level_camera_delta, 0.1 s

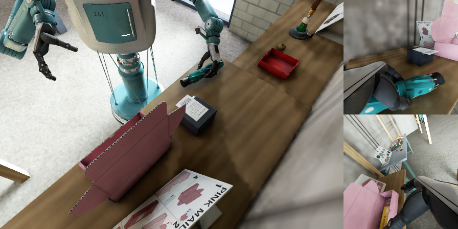R -356 441 477, 75 36 -55, -66 42 -62, 96, tips 15 -12 123, 21 106 124, 4 106 125. L 149 698 681, -49 79 -38, -56 5 83, 39, tips 15 -16 124, 21 -71 125, 4 -70 125. Base. Camera 1516, -1 85 53, 100 1 0

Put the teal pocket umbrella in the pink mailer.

R500500500 L486472481499500499485t502473494i499518495m500510497 B500500500
